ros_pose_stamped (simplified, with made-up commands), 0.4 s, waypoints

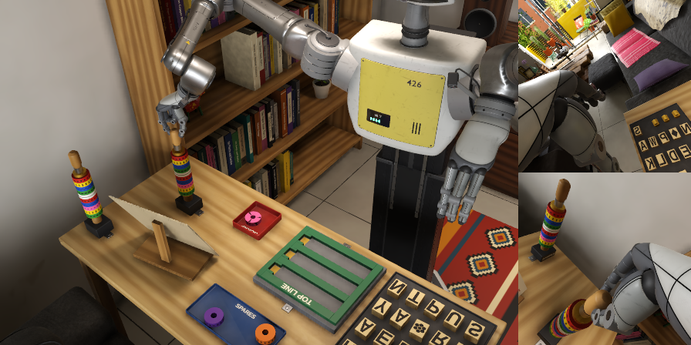R 365 -596 1108, 2 1 -100, 14 -99 -1, 12, tips 15 30 134, 16 70 135, 7 47 77, -11 44 68. L 499 246 1339, 0 0 -100, -100 0 0, 104, tips 9 10 133, 25 -112 135, 6 -113 135, -11 -113 131. Base. Camera 1267 375 1990, -62 -46 -63, -55 83 -7
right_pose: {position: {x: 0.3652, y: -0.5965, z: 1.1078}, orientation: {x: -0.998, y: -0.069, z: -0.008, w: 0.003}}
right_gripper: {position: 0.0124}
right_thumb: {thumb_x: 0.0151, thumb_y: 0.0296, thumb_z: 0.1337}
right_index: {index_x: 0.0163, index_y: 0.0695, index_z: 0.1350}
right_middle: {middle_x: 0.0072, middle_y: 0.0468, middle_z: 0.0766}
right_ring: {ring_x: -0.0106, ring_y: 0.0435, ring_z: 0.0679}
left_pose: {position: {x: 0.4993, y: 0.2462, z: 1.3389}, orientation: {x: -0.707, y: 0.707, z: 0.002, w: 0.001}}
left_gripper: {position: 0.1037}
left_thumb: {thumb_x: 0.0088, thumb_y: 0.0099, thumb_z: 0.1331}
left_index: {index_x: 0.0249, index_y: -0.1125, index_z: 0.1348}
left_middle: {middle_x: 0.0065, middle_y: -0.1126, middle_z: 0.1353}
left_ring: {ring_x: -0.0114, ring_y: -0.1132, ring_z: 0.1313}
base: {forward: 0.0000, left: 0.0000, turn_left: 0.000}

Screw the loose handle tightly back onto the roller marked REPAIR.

right_pose: {position: {x: 0.3661, y: -0.5957, z: 1.1078}, orientation: {x: -0.930, y: 0.367, z: -0.001, w: -0.001}}
right_gripper: {position: 0.0000}
right_thumb: {thumb_x: 0.0162, thumb_y: 0.0447, thumb_z: 0.1297}
right_index: {index_x: 0.0184, index_y: 0.0540, index_z: 0.1304}
right_middle: {middle_x: 0.0073, middle_y: 0.0469, middle_z: 0.0713}
right_ring: {ring_x: -0.0105, ring_y: 0.0441, ring_z: 0.0628}
left_pose: {position: {x: 0.4997, y: 0.2466, z: 1.3386}, orientation: {x: -0.707, y: 0.707, z: 0.000, w: -0.001}}
base: {forward: 0.0003, left: -0.0001, turn_left: 0.001}
